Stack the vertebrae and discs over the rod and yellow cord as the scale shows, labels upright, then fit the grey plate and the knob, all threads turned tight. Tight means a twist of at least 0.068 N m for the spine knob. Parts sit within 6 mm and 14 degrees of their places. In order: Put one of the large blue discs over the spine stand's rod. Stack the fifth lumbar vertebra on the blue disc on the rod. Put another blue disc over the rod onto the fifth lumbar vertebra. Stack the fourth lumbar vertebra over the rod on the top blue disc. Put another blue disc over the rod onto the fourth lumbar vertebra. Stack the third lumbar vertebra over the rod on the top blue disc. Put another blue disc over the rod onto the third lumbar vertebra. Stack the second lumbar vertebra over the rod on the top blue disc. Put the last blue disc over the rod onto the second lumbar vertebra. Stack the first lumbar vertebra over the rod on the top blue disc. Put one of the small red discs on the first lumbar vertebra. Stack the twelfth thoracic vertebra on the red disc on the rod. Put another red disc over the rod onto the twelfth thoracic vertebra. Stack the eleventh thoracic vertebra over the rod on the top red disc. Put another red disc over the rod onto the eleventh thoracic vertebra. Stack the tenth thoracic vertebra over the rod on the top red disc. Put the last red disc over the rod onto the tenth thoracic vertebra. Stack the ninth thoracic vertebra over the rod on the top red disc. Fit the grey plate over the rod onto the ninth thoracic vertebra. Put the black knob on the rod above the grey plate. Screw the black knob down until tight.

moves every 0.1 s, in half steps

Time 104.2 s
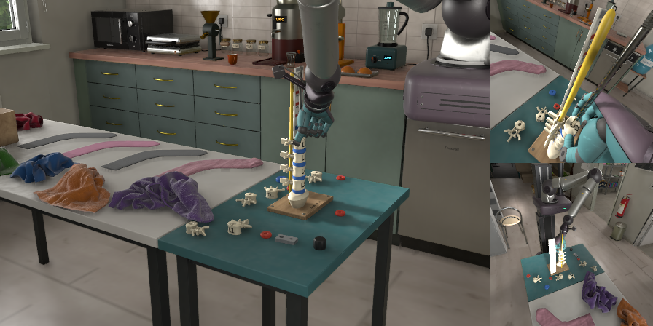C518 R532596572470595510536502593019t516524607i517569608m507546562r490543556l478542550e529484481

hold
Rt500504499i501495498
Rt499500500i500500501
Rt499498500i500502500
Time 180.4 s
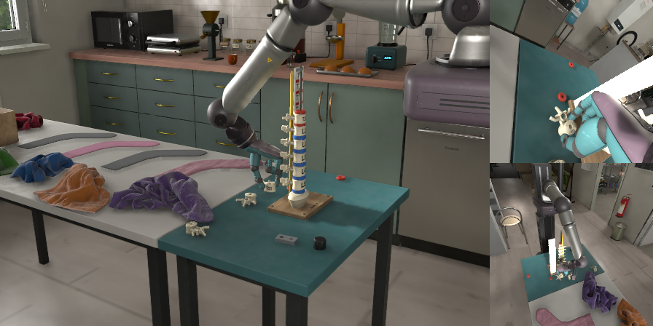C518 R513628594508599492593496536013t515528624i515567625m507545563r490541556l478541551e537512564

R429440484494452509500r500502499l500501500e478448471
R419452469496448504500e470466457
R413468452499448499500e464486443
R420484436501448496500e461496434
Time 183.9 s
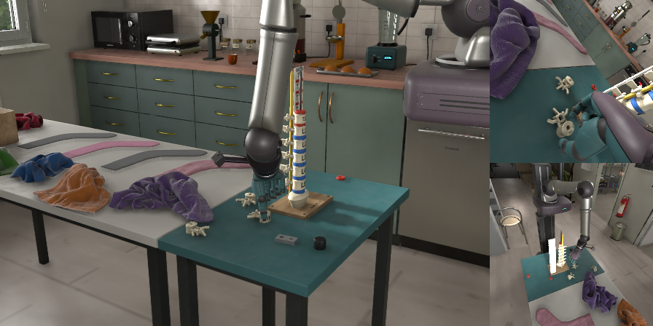C518 R510632555505600503506496600024t515519624i515574625m506543574r490540566l479539559e522494526

R510482496505540547500l500500501
R510480496506546551500
R510478493508544547500
R507480493508536538500
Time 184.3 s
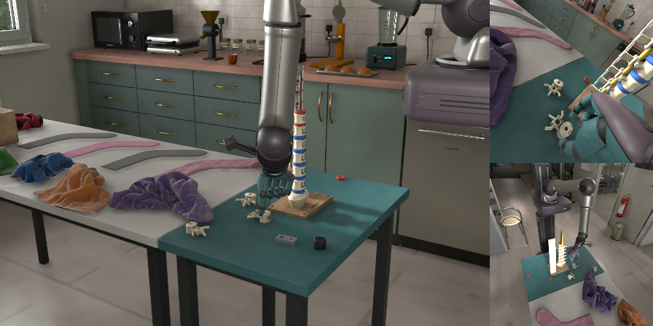C518 R510629554480598508530498595024t515519624i515574625m506543574r490540566l479539560e522492521

R507484496506526525500
R504492499503514514500
hold
R503498500
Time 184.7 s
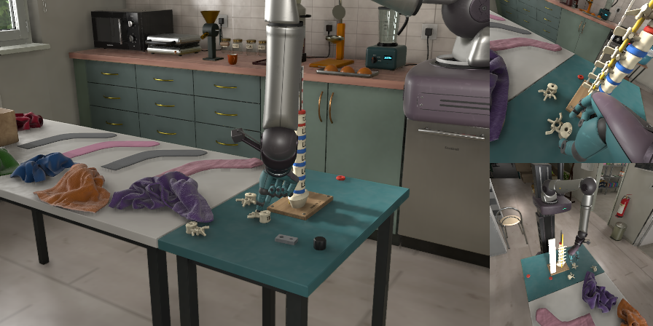C518 R510627554471595513541500591024t515519624i515574625m506543574r490540566l479539560e522492518

hold
hold
R504510504500502500500
R507522510
R509534511500504500500
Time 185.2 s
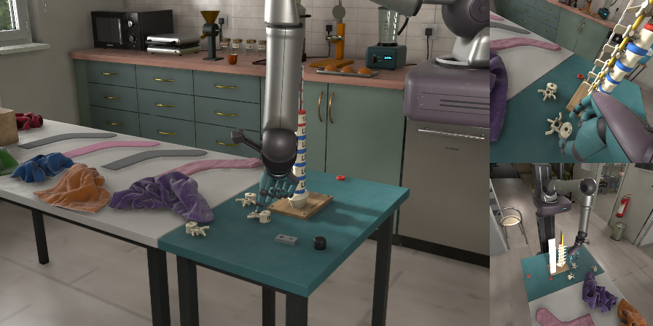C518 R510628554471595514541500591024t515519624i515574625m506543574r490540566l479539560e522493519

R507538510t500505500i500495500
R504532504
R503524503
R501514501t500504500i500495500
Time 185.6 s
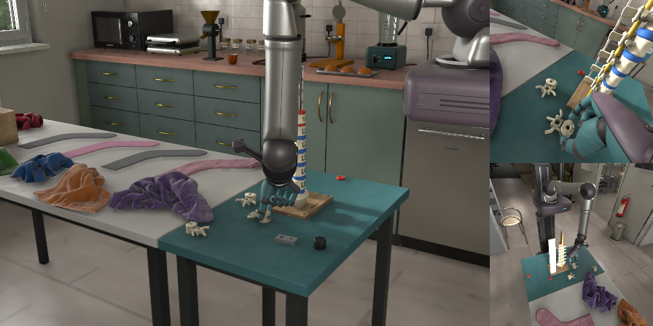C518 R511634555471595514543499590018t515524624i515571625m506543574r490540566l479539560e521499519

Rt500504500i500495500
Rt500499500i500495500
Rt500503499
Rt500509498i501491498m500500498r500500498l500500498
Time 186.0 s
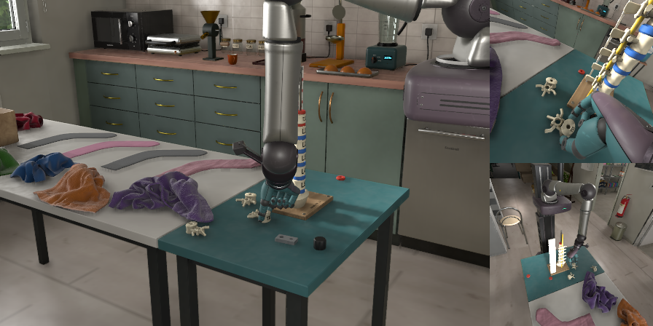C518 R511635555471595514543499590017t515524625i515568626m506543574r490540566l479539560e520500519

Rt501517496i502487496m500500497r500500497l501500497
Ri502486496m500500497
Rt501517496i502485496m500500497r500500497l501501497
Rm500500497r500500497
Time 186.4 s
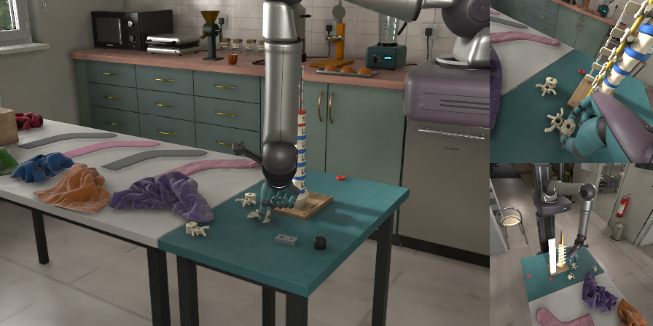C518 R511635555471595514543499590014t515526624i515567625m506543571r490540563l479540556e520500519

Rm500500497l500500498
Rm500500497r500500497l500500498
hold
R503496500m500500497r500500497l500501498
R503494500
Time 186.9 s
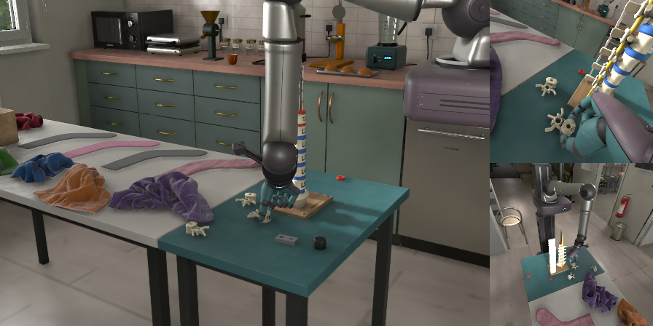C518 R511635555471595514543499590014t516526624i515567625m506543567r491540559l479540554e520499519

R503482500m500500497r500501498l500501498
R503466500
R504436501
R504398501m500501499r499501499l500501499e525400497
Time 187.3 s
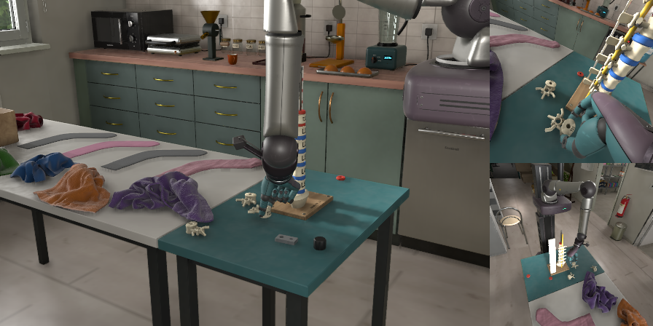C518 R511630555471595514543500590014t515526624i515567625m506543564r491541557l478541552e521495519

R507366501
R506350500
R506346500i502484495m500501499r500502499
R503346503501500501500
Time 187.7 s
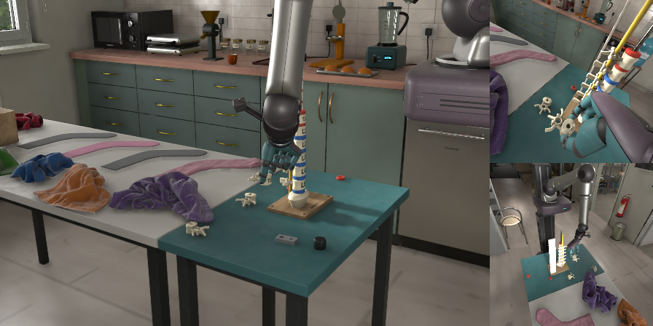C518 R512607555471595514543500591014t515526624i515567625m506544563r490542556l478542551e529473520

R503346506
R506348508
R510350513
R514352517
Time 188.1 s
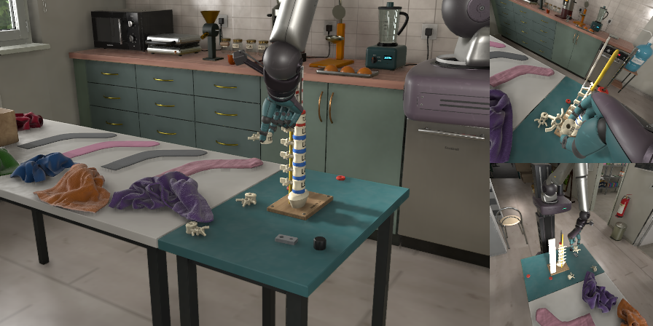C518 R512585556470594515543499591015t515526624i515567625m506545562r490543556l478542551e545451521

R520356522
R527362529500498500500
R539372535
R552382542
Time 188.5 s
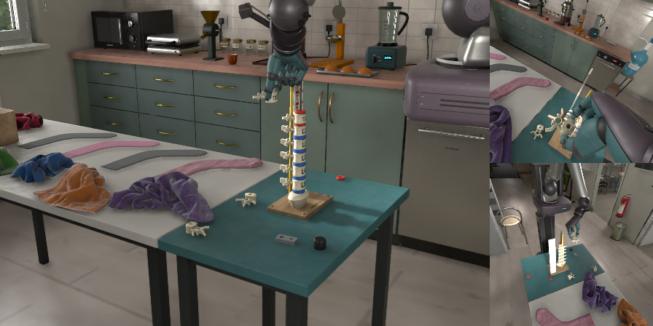C518 R516559560470594515542499591015t515526624i515567625m506545562r490543556l478542551e566436521

R563394547500498500500
R572410553
R573432551
R566458544
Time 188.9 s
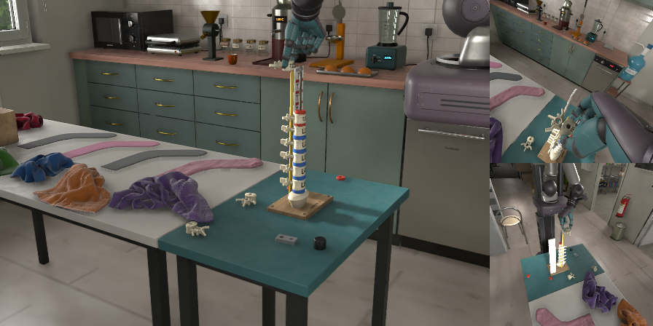C518 R526544568470594514541499591015t515526624i515567625m506545562r490543556l478542551e587428518

R551482533499500499500
R531496519
R516504510
hold
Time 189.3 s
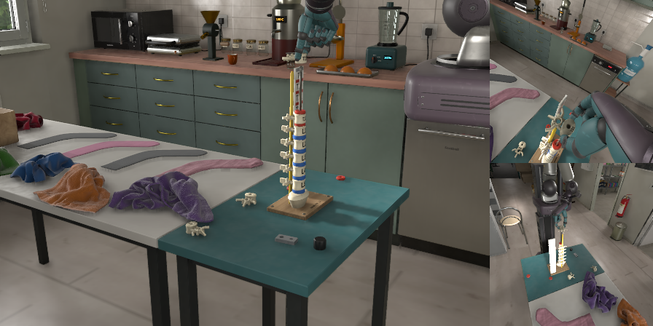C518 R533542572471595513541500591015t515526624i515567625m506545562r490543556l478542551e592427517

R504502501
hold
hold
R501500499500492500500
R501504499500488500500t500516496
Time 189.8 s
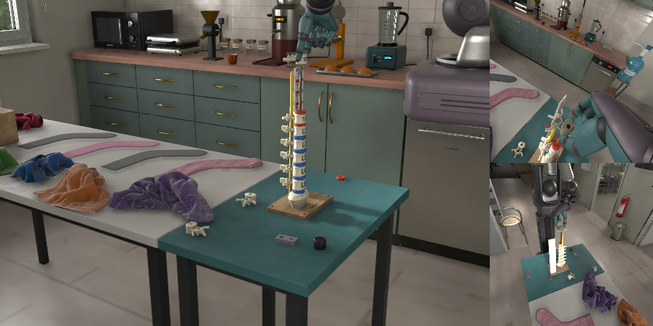C518 R533542572471595513540500592015t515526624i515567625m506545562r490543556l478542551e592427517

R501508499500488500500
R501514499
R503516500
R501518501
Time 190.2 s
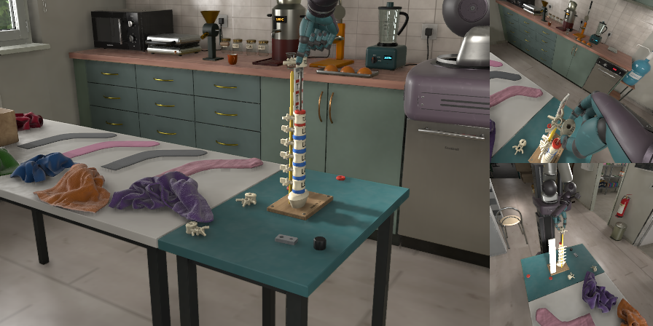C518 R533544572470595512535500594015t515526624i515567625m506545562r490543556l478542551e591427518

R503522500
R503528500
R503530500
R503534500
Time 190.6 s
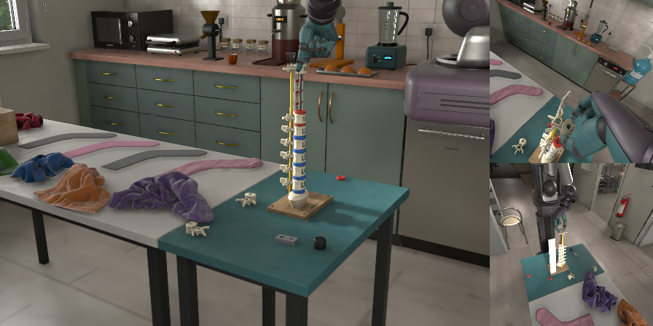C518 R533548572470595512535500594015t515526624i515567625m506545562r490543556l478542551e587428519

R503546500
R503562500
R503574500
R503578500e413536524
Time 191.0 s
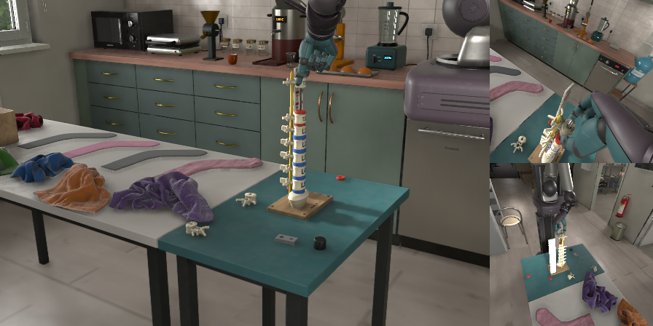C518 R533557572470595512535500594015t515526624i515567625m506545562r490543556l478542551e578431523

R503568500
R503552500
R503534500
R503522500
